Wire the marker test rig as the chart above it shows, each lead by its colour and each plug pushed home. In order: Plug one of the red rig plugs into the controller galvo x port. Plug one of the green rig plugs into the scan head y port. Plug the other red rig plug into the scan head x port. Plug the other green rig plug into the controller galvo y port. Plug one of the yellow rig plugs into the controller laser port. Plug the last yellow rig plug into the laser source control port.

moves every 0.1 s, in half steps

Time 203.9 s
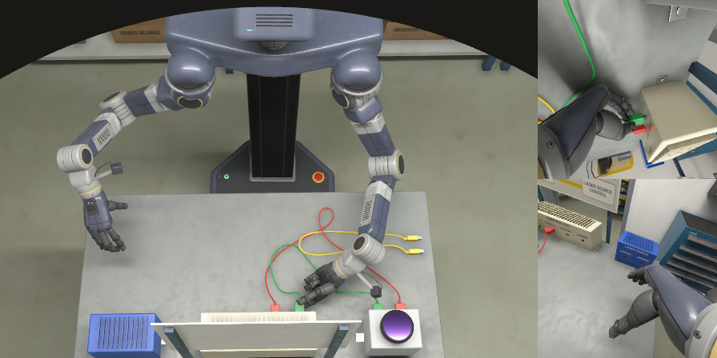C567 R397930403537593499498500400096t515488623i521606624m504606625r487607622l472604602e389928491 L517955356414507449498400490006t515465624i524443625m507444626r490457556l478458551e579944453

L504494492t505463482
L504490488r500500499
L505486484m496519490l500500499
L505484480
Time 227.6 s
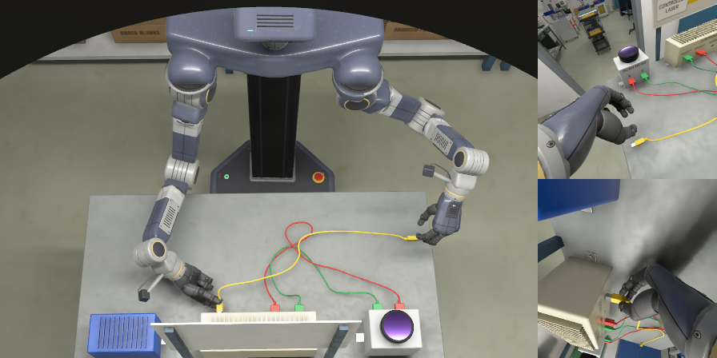C567 R459956357588514455489599508007t515533624i524556625m506555625r490543556l478541551e432947451 L597930400463593501501500600021t515471624i524435625m506435625r490460566l478461560e607930485

R500498494494500500500
R498498494
R498498492t502514496
Rt502516495i498493498m500493497
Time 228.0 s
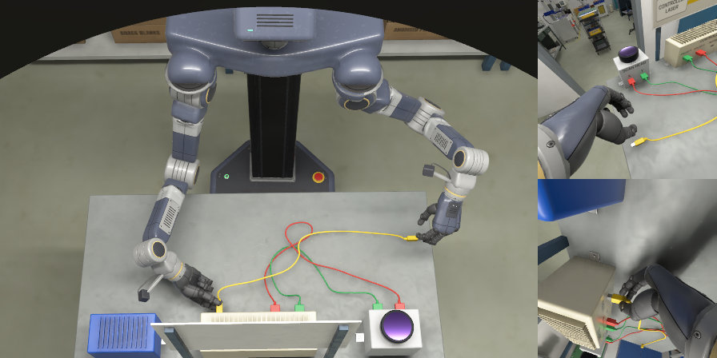C567 R459956356588513455488599506007t514534624i524556625m506555625r490543556l478541551e432947450 L597930400463593501501500600021t515471624i524435625m506435625r490460566l478461560e607930485

R500498494t502518494i498492497m500492496
hold
Rt503518494m499491496
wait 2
R500494496t504527489i497487495m499487493r500500501
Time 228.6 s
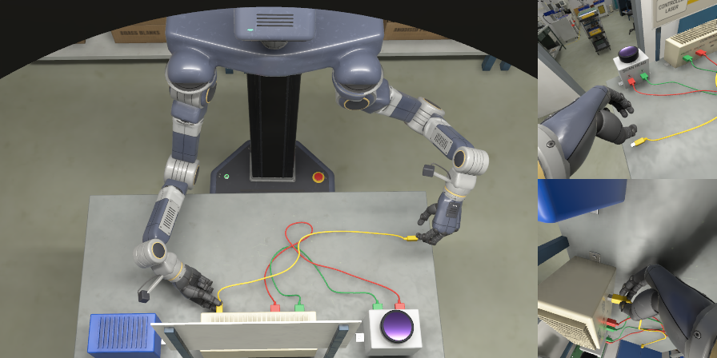C567 R459956356588513455488599506007t514534624i524556625m506555625r490543556l478541551e432947450 L597930400463593501501500600021t515471624i524435625m506435625r490460566l478461560e607930485

R502490496t506535483i496483492m499483490
R500488490t506536483
R500488486i498482492r500500499
R498488486
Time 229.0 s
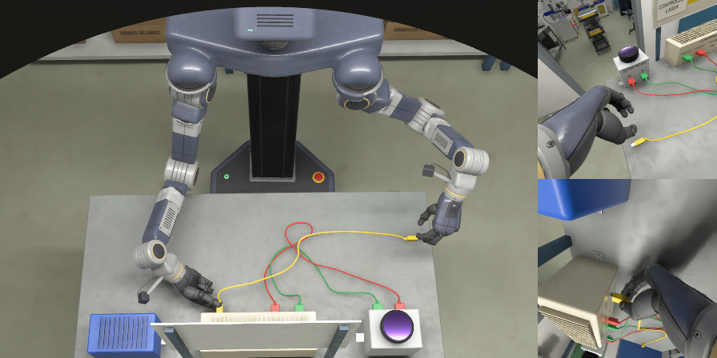C567 R459955355588513455488599506006t514535624i521557625m505554625r490543556l478541551e432946449 L597930400463593501501500600021t515471624i524435625m506435625r490460566l478461560e607930485

R497488482
R497486478
R499486474
R499488468
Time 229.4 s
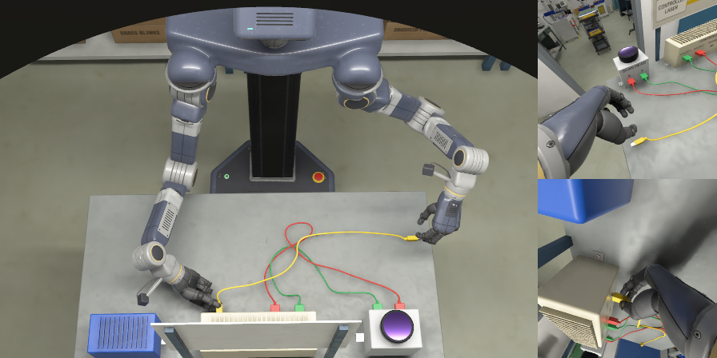C567 R459954354589514456488599507005t514536624i522558626m505555625r490543556l478541551e432945447 L597930400463593500501500600021t515471624i524435625m506435625r490460566l478461560e607930485

R499490468
R497488472
R497490474
R499494484
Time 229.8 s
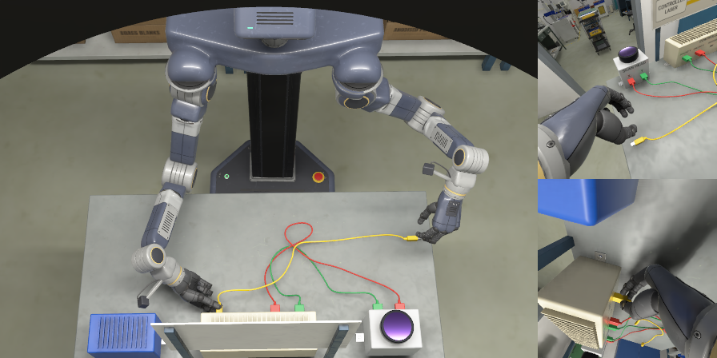C567 R459955353589514457488599508005t513536624i522558626m505556625r490543556l478541551e431944446 L597930400463593500501500600021t515471624i524435625m506435625r490460566l478461560e607930485

R500500494
R500500494e496502508
hold
R500498492
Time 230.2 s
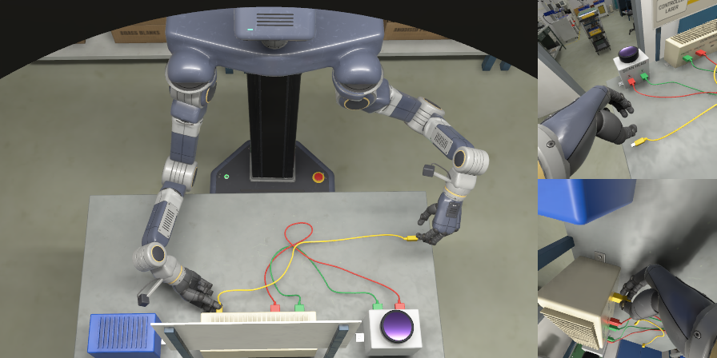C567 R459955354589513455488599506005t514536624i523557626m505555625r490543556l478541551e431945448 L597930400463593501501500600021t515471624i524435625m506435625r490460566l478461560e606930485

Rt506535482i497480491m499481490
hold
hold
R500498494t505532485i500482493m499484492r500500501
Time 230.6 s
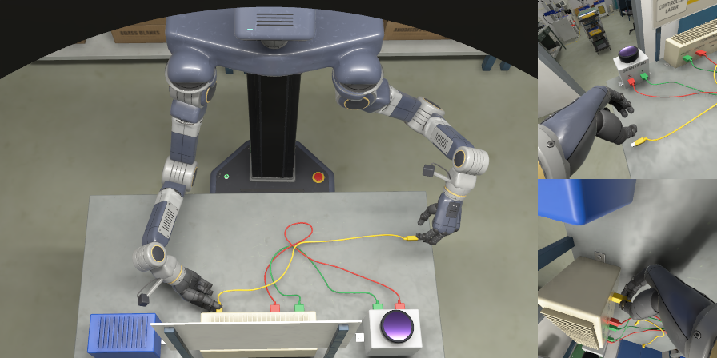C567 R459955354588513455488599506005t514535624i519557625m506555625r490543556l478541551e431945448 L597930400463593501501500600021t515471624i524435625m506435625r490460566l478461560e606930485

R500496496t503518493i502491496m499494496r500498503l500499501
R500496498t502500499i502502499m501506499r500499505l501498505
R500496502t502494500i502507500m502510500r500499505l501498508
Rt502493500i502507500m501510501r500499504
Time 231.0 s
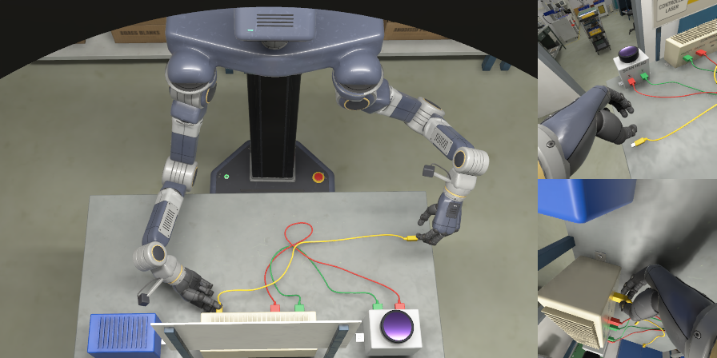C567 R459955353588513455488599506012t515534624i522561625m505560624r490542561l479539556e431945448 L597930400463593501501500600021t515471624i524435625m506435625r490460566l478461560e606930485

R496498502t501494501i502506500m502506501r500500502
R492498508i501502500m501501500r500500502
R484494514t499500500r500500502
R477490525t500501500i500499500m500499500r500500502
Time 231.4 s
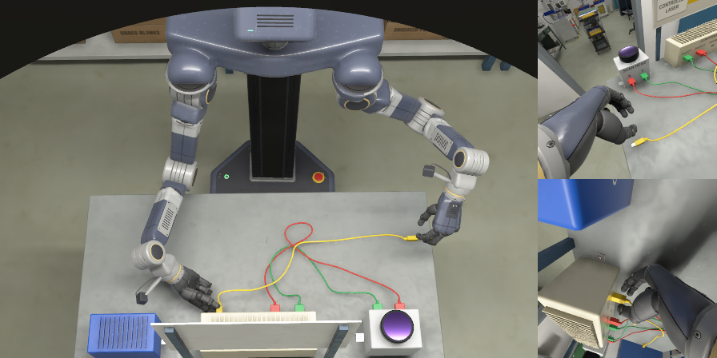C567 R458954354588513455488599506023t515528625i524566625m506566625r490541564l479539559e431946449 L597930399463593501501500600021t515471624i524435625m506435625r490460566l478461560e606930485

R471482533t500501500i500499500r500500502
R475464541r500499501
R487450546498498500500r500499501
R509452546494494504500
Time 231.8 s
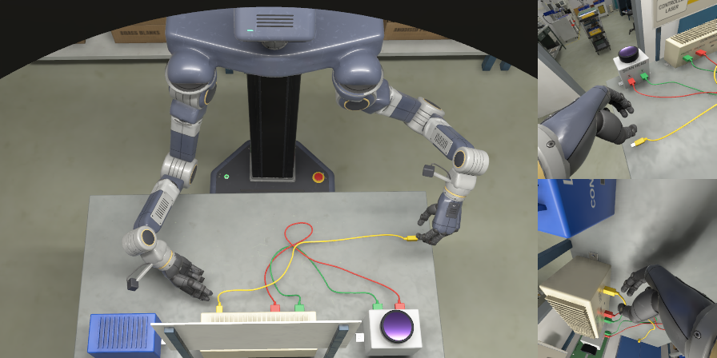C567 R453947363588513454488599505021t515529624i524565625m507565625r490540566l479539559e430947453 L597930400463593501501500600021t515471624i524435625m506435625r490460566l478461560e606930485

R535458541490490510500
R559474532487484516500
R575492526483480519500
R581502521481478521500
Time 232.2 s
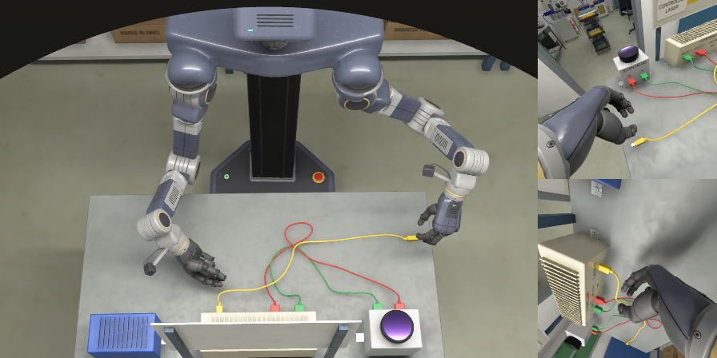C567 R464942370591519463477597493021t515529624i524565625m507565625r490540566l479539559e433949456 L597930400463593501501500600021t515471624i524435625m506435625r490460566l478461560e606930485

R583504521481478523500
R583502521481478523500
R583502521481478521500
R583502521479480521500
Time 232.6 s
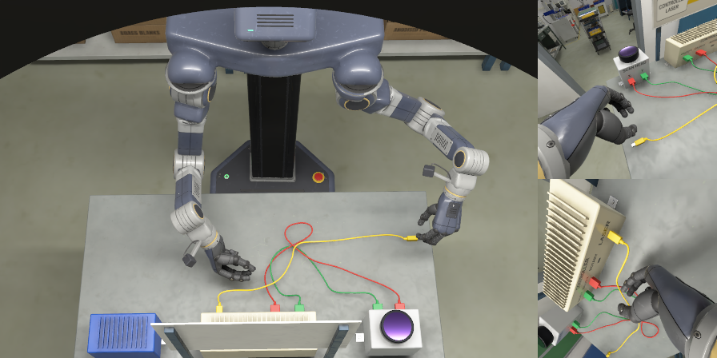C567 R483943375592530475464590474021t515529624i524565625m507565625r490540566l479539559e437950458 L597930400463593501501500600021t515471624i524435625m506435625r490460566l478461560e606930485

R583504521479480523500e506500498
R583504521481478523500
R583502521481478521500
R583502523481480521500
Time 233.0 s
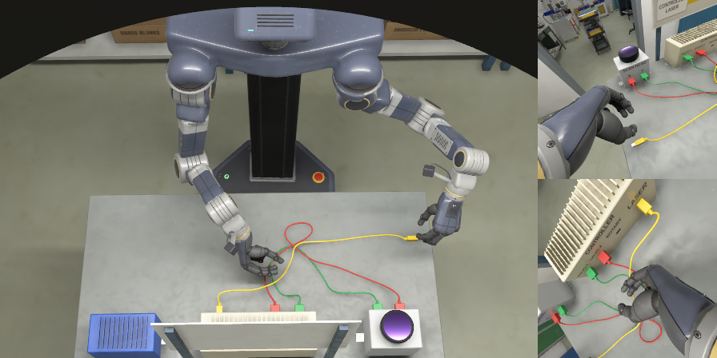C567 R502944380589542484456577454021t515529624i524565625m507565625r490540566l479539559e439950456 L597930400463593501501500600021t515471624i524435625m506435625r490460566l478461560e606930485

R583502523479480523500
R583502521479480523500
R585502521481478523500
R583502523481478523500
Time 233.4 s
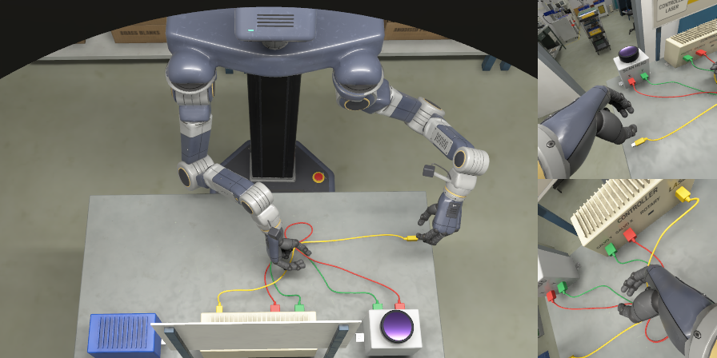C567 R520946385583555490453560436021t515529624i524565625m507565625r490540566l479539559e444948450 L597930400463593501501500600021t515471624i524435625m506435625r490460566l478461560e606930485

R583502523481480521500e527478457
R585502523481480521500
R585502523479478523500
R585502523479478523500
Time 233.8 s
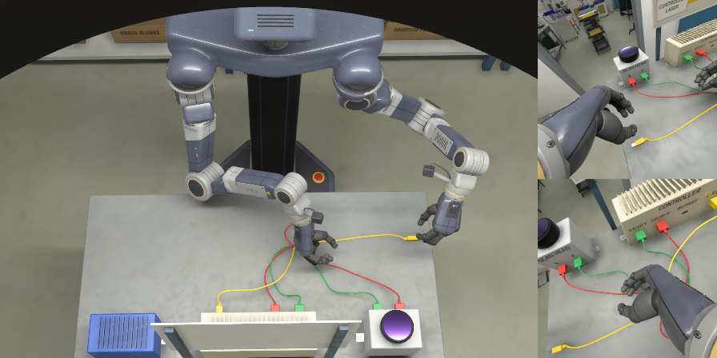C567 R539947390574567494456541421021t515529624i524565625m507565625r490540566l479539559e451943441 L597930400463593501501500600021t515471624i524435625m506435625r490460566l478461560e606930485

R583502523481480521500
R583502523481480521500
R585502523479478523500e561458468
R585502523479478523500e565454472
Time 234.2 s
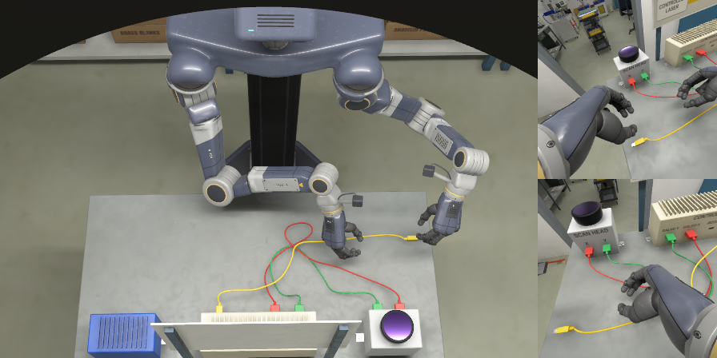C567 R558948395562578493464521409021t515529624i524565625m507565625r490540566l479539559e464935434 L597930400463593501501500600021t515471624i524435625m506435625r490460566l478461560e606930485

R583504523481480521500e570456484
R585504525481480521500e574454494
R583502525481478521500
R579500524481480521500
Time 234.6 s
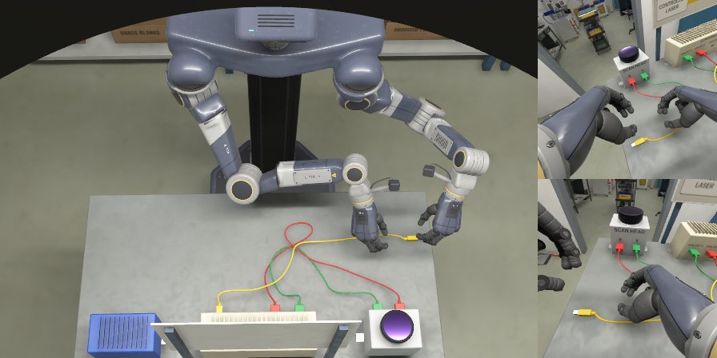C567 R576950400550586490477502403021t515529624i524565625m507565625r490540566l479539559e480925432 L597930400463593501501500600021t515471624i524435625m506435625r490460566l478461560e607930485

R573502522483482519500
R555502518486486514500
R532500513490490508500
R512498506
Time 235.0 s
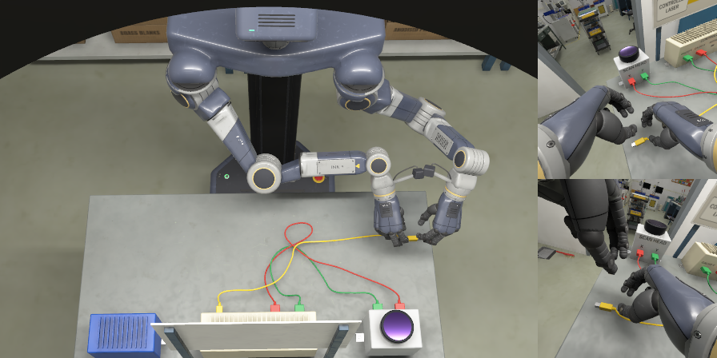C567 R589951404541590486489489401021t515529624i524565625m507565625r490540566l479539559e492918436 L597930400463593501501500600021t515471624i524435625m506435625r490460566l478461560e606930485

R502498502
R498498502500500500500
hold
hold
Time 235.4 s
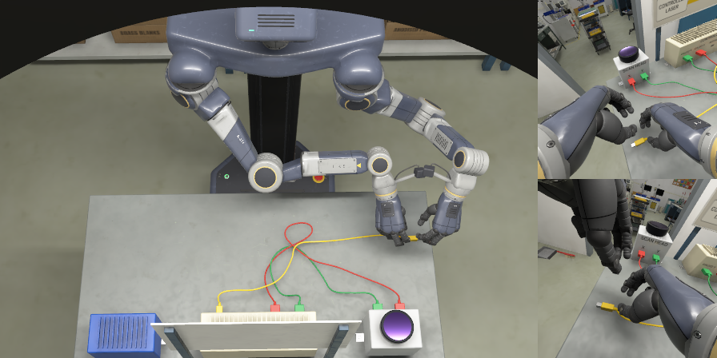C567 R589950404541590485489489401021t515529624i524565625m507565625r490540566l479539559e493917436 L597930399463593501501500600021t515471624i524435625m506435625r490460566l478461560e606930485

R502510504t500498500i500501500m500501500
R508522504
R512534504i500501500
R516540503
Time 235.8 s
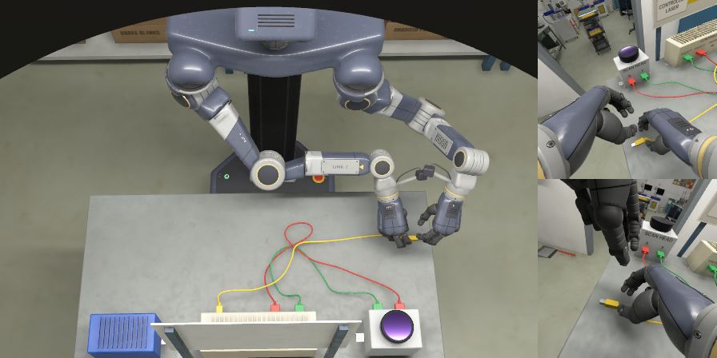C567 R592956404541590485489489401024t515527624i524566625m507566625r490540566l479539559e494918438 L597930400463593501501500600021t515471624i524435625m506435625r490460566l478461560e606930485

R514540504
R510534502
R504524502
R502514502502500498500
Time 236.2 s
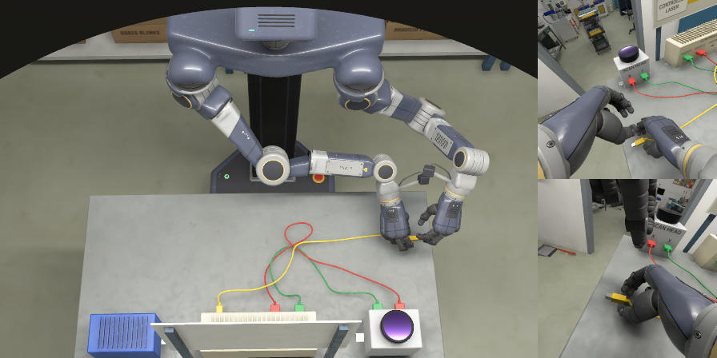C567 R594963404541590485489489401023t515528624i524566625m507566625r490540566l479539559e497918442 L597930400463593501501500600021t515471624i524435625m506435625r490460566l478461560e606930485

R500508502
R498506502500500500500
hold
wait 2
R498504498t500503500i500496500m500496500
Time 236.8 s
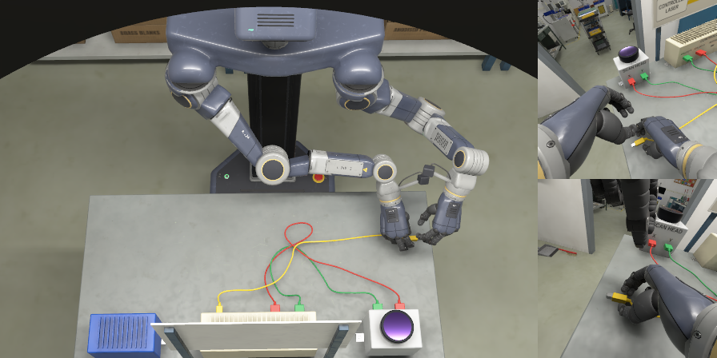C567 R594963405542590486490490401022t515529624i524566625m507566625r490540566l479539559e497918442 L597930400463593501501500600021t515471624i524435625m506435625r490460566l478461560e606930485

R496502498t500504500i500495500m500495500
Ri500495500m500495500
Rt500503500i500495500m500495500
Rt500503500i500495500m500495500
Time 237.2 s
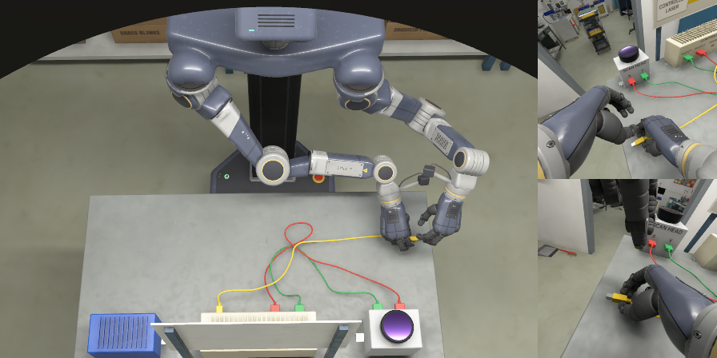C567 R594963404542590486489489401013t515532624i524560625m507562625r490540566l479539559e497918442 L597930399463593501501500600021t515471624i524435625m506435625r490460566l478461560e606930485

Rt500503500i500495500m499494500
Rt500499500i500499500m499494500
Rm500494499
Rm500493499
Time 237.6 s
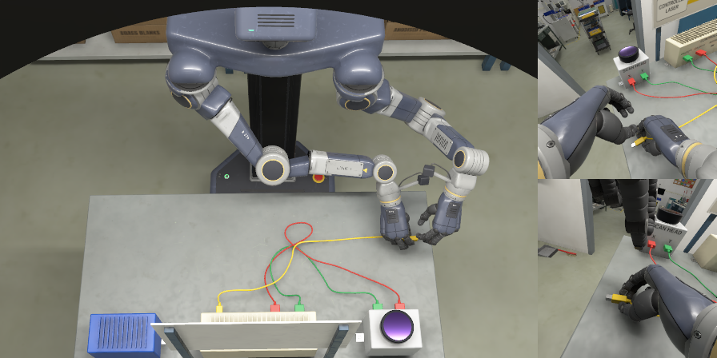C567 R594963404542590485489489401011t515532624i524558626m507557626r490540566l479539559e497918442 L597930400463593501501500600021t515471624i524435625m506435625r490460566l478461560e606930485

R498502504t500502499i499498499m500498499
R496494504t500510497i499495498m499497498r500500499l500500499
R496480504t501516496i499492498m499494497r500500497l500500497
R492454500t501516496i499493498l501500497e498486484
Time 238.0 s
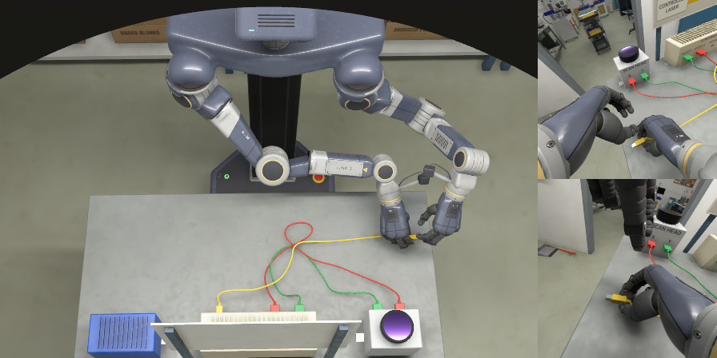C567 R594961404541590486489489401008t515533624i524556625m506556625r490540565l479539558e497918441 L597930400463593501501500600021t515471624i524435625m506435625r490460566l478461560e606930485

R490438500t501512497i499494498r500500497e495482478
R488442502r500500497l501501498
R490458502r500500497l500500498
R494476500r500500497l500500498
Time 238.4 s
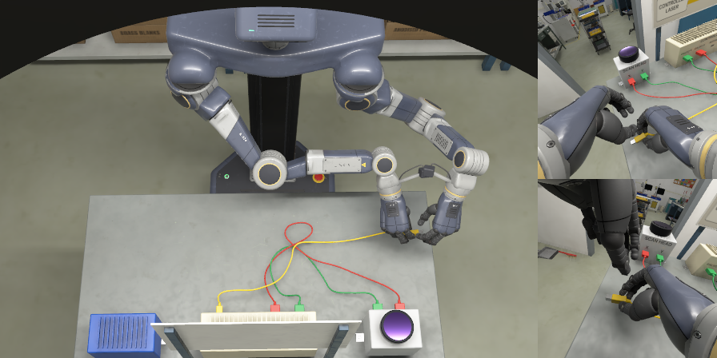C567 R592950404541590486489489401007t515533624i524556625m506556626r490540561l479540555e495915437 L597930400463593501501500600021t515471624i524435625m506435625r490460566l478461560e607930485

R498492502r500500497l500500498
hold
Ri498494498r500501498l500501498
hold
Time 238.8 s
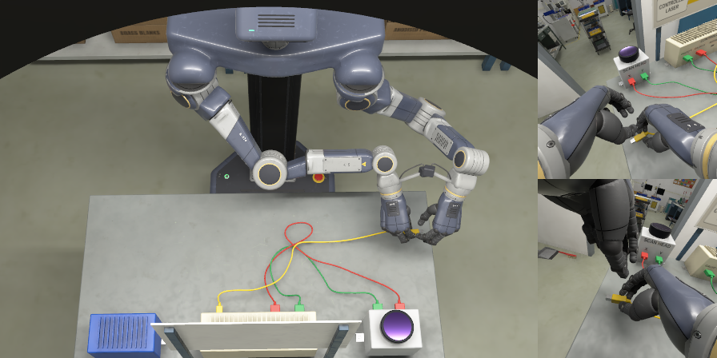C567 R592949404541590486489489401007t515533624i524556625m506556626r491540558l479540553e495915437 L597930400463593501501500600021t515471624i524435625m506435625r490460566l478461560e607930485

hold
R482498499504504498500r499501499l500501499
R462498495508508494500
R434498490512512488500
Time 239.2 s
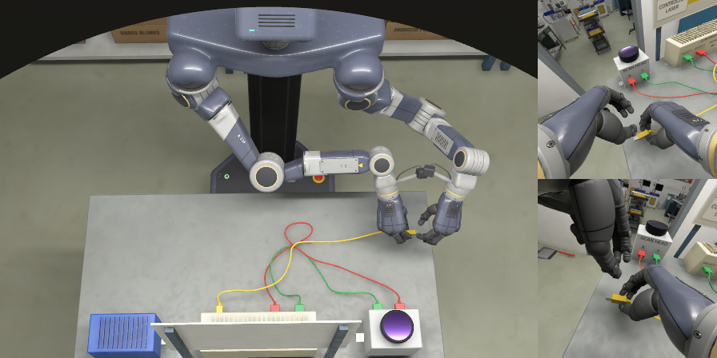C567 R589949403543589487486493401008t515533624i523556625m506556626r490541557l478541551e492917436 L597930400463593501501500600021t515471624i524435625m506435625r490460566l478461560e607930485

R411498485515516484500m500495497r500502499l500501500
R397500481519518481500t502512496e415548481
R393500481521520481500t502514495i499492497m499494497e412548489
R391500483521522481500t502516495m499493497e414550503
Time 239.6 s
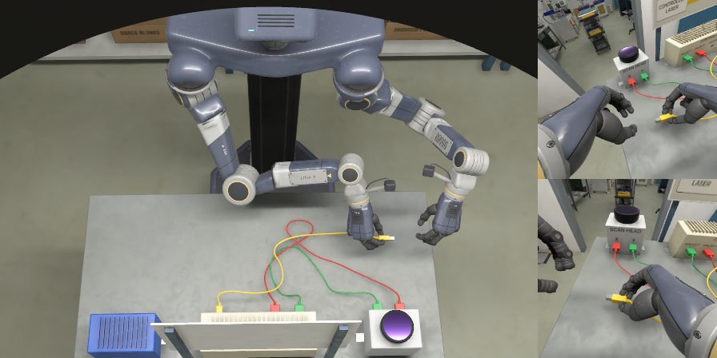C567 R568949399553584493473509404007t515534624i524556625m507556625r490543556l478542551e474928431 L597930399463593501501500600021t515471624i524435625m506435625r490460566l478461560e606930485

R391500483521522481500i498491497m499492497e418550515
R391500481521520481500e421546524
R391500481521520481500t502516494e425544532
R391500483521522481500e431540540
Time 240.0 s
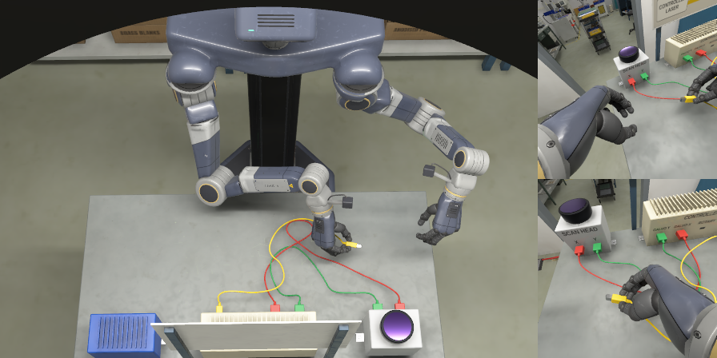C567 R545948395564577497461529413007t515534624i523556626m506555625r490543556l478542551e456939437 L597930400463593501501500600021t515471624i524435625m506435625r490460566l478461560e606930485

R391500483521522481500e439536546
R391500483521520481500e446534550
R391502483521520481500e454530549
R393502481521522481500
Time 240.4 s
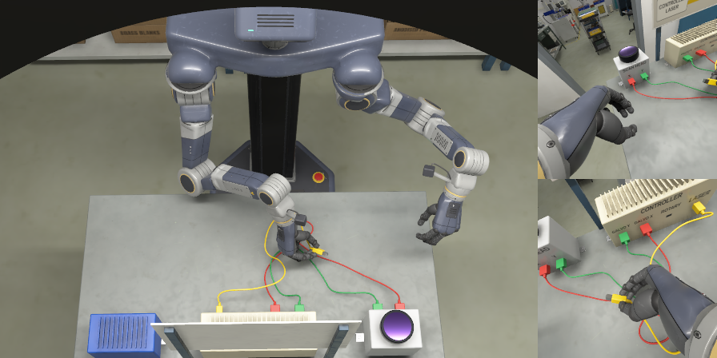C567 R525948391573568497454546424007t515534624i523556626m506555625r490543556l478542551e443947448 L597930400463593501501500600021t515471624i524435625m506435625r490460566l478461560e606930485

R393500483521522481500t501514496i499492497m500495498
R393500483521520481500t501511497i499493497m500496498
R393500483521520481500
R391502483521520481500i498494498
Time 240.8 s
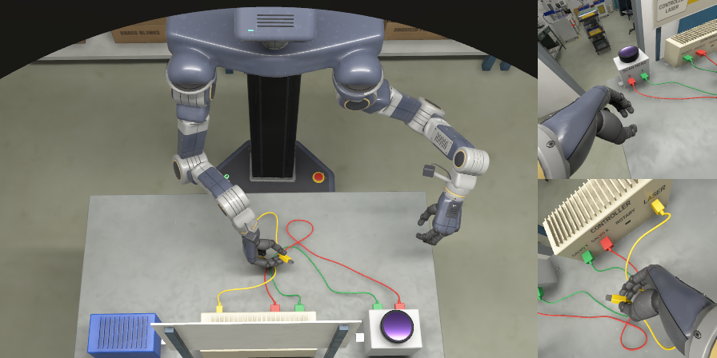C567 R499948386583556495451567444007t515533624i524555625m506555626r490543556l478542551e438950457 L597930400463593501501500600021t515471624i524435625m506435625r490460566l478461560e607930485

R391500483521520481500
R393500485521522481500
R393500483519522481500e476496501
R393500483519520481500
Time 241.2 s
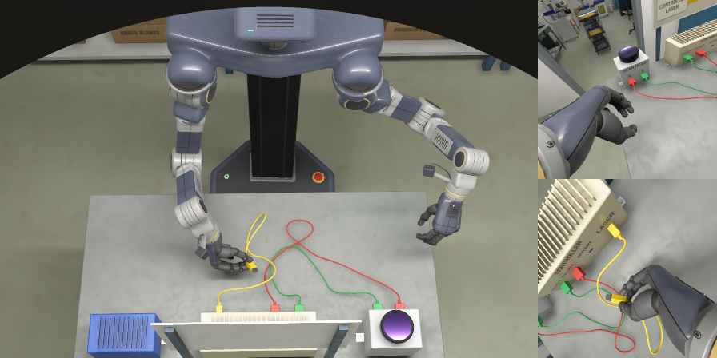C567 R476948381589545489455581463008t515533624i523556626m506556625r490543556l478542551e434951459 L597930400463593501501500600021t515471624i524435625m506435625r490460566l478461560e607930485

R393500485521520481500
R393500485521520481500
R393502483521522481500
R393500483521522481500
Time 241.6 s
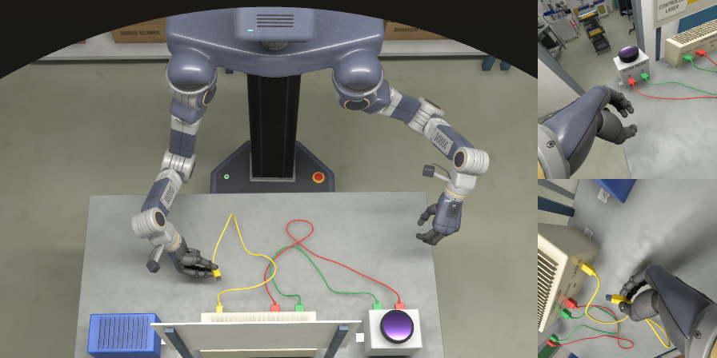C567 R453948377592534481463592484008t515533624i523556626m506556625r490543556l478542551e428948456 L597930400463593501501500600021t515471624i524435625m506435625r490460566l478461560e606930485

R393500485521520481500
R395500485521520481500
R395500485521522481500t501513496i499493497e451468476
R397500485519522481500t501515495i499492497m500495498e435462484
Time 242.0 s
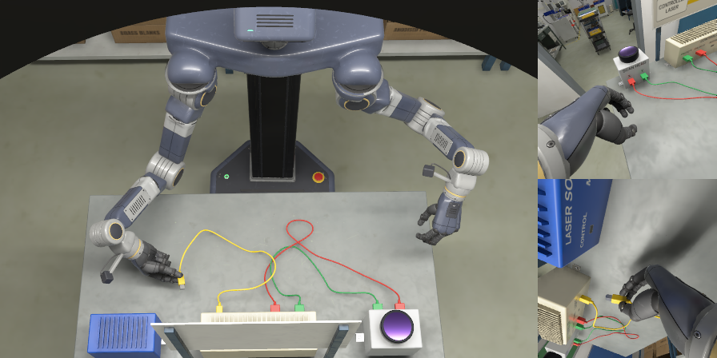C567 R430948373593524471476597505007t515533624i523556625m506556626r490543556l478542551e419942450 L597930400463593501501500600021t515471624i524435625m506435625r490460566l478461560e606930485

R399502485519520481500t502516494m500494497e428456490
R411508483518518485500t502517494e440456486
R429514480514516490500i498491497
R457524475508510494500i498491496m499493497
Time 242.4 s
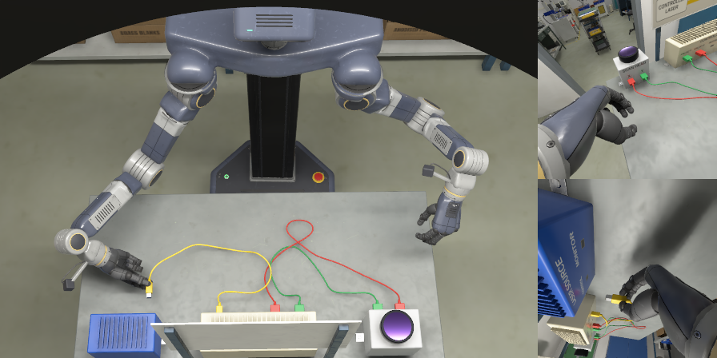C567 R410949368591517461490597520007t515534624i524556626m507556626r490543556l478542551e407933446 L597930400463593501501500600021t515471624i524435625m506435625r490460566l478461560e606930485

R481530475504504496500
R495524478
R500516486
R500508496500502502500t502514496i498492497m499494497
